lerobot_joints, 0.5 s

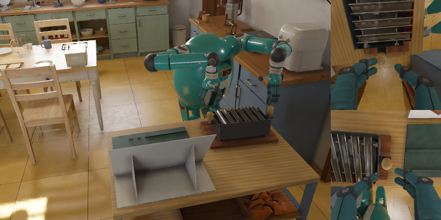R joints 95 82 -65 109 105 -96 154, 430 -290 204, 1 0 -100, -24 -97 0, 38, tips 0 -28 145, 12 27 147, -12 27 147. L joints 107 29 -65 62 -88 102 -151, 546 13 203, 0 0 -100, -88 47 0, 38, tips 0 28 145, 12 -27 147, -12 -27 147. Torso joints 470. Base. Camera 1475 -1102 940, -76 40 -51, 48 88 -3
{"right_j1.pos": 94.9, "right_j2.pos": 82.4, "right_j3.pos": -65.0, "right_j4.pos": 109.2, "right_j5.pos": 105.0, "right_j6.pos": -96.3, "right_j7.pos": 153.9, "right_grip.pos": 30, "right_thumb_x.pos": 0.0, "right_thumb_y.pos": -28.1, "right_thumb_z.pos": 145.2, "right_index_x.pos": 11.5, "right_index_y.pos": 26.7, "right_index_z.pos": 146.6, "right_middle_x.pos": -11.5, "right_middle_y.pos": 27.2, "right_middle_z.pos": 146.8, "left_j1.pos": 106.8, "left_j2.pos": 28.8, "left_j3.pos": -65.0, "left_j4.pos": 62.4, "left_j5.pos": -87.5, "left_j6.pos": 101.6, "left_j7.pos": -151.2, "left_grip.pos": 30, "left_thumb_x.pos": 0.0, "left_thumb_y.pos": 28.1, "left_thumb_z.pos": 145.5, "left_index_x.pos": 11.5, "left_index_y.pos": -26.8, "left_index_z.pos": 146.5, "left_middle_x.pos": -11.5, "left_middle_y.pos": -27.2, "left_middle_z.pos": 146.7, "t1.pos": 469.9, "forward.pos": 0.0, "left.pos": 0.0, "turn_left.pos": 0.0}

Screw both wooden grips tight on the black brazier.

{"right_j1.pos": 98.5, "right_j2.pos": 85.9, "right_j3.pos": -60.7, "right_j4.pos": 117.8, "right_j5.pos": 112.1, "right_j6.pos": -99.8, "right_j7.pos": 151.1, "right_grip.pos": 30, "right_thumb_x.pos": 0.0, "right_thumb_y.pos": -27.7, "right_thumb_z.pos": 145.1, "right_index_x.pos": 11.5, "right_index_y.pos": 26.6, "right_index_z.pos": 146.6, "right_middle_x.pos": -11.5, "right_middle_y.pos": 27.3, "right_middle_z.pos": 146.8, "left_j1.pos": 110.9, "left_j2.pos": 38.7, "left_j3.pos": -68.3, "left_j4.pos": 79.2, "left_j5.pos": -77.8, "left_j6.pos": 100.8, "left_j7.pos": -130.9, "left_grip.pos": 30, "left_thumb_x.pos": 0.0, "left_thumb_y.pos": 28.1, "left_thumb_z.pos": 145.5, "left_index_x.pos": 11.5, "left_index_y.pos": -26.3, "left_index_z.pos": 146.5, "left_middle_x.pos": -11.5, "left_middle_y.pos": -27.5, "left_middle_z.pos": 147.0, "t1.pos": 469.5, "forward.pos": 0.0, "left.pos": 0.0, "turn_left.pos": 0.0}
